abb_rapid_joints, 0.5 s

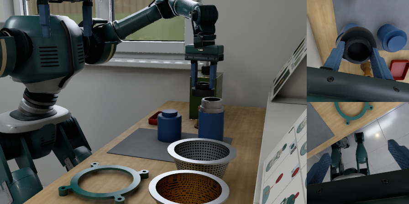R joints 146 40 -113 101 -47 98 -125, 377 -177 378, 0 0 -100, 0 -100 0, 110. L joints 122 31 -126 79 -59 79 130, 536 210 212, 0 0 -100, -100 -6 0, 49. Torso joints 336. Base. Camera 1041 -704 399, -59 77 -23, 79 61 -1
T_ROB_R: MoveAbsJ [145.8,39.6,-113.2,100.8,-47.0,98.0,-124.6], vmax, fine, tool0;
T_ROB_R: g_MoveTo 110.0;
T_ROB_L: MoveAbsJ [122.3,31.0,-125.7,79.4,-59.4,79.4,130.0], vmax, fine, tool0;
T_ROB_L: g_MoveTo 49.0;
Set_torso [335.6];
Set_base [0.0,0.0,0.0];

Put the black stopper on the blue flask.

T_ROB_L: MoveAbsJ [121.3,32.4,-128.4,75.0,-59.1,79.3,151.0], vmax, fine, tool0;
T_ROB_L: g_MoveTo 39.6;
Set_base [-0.1,0.1,0.0];
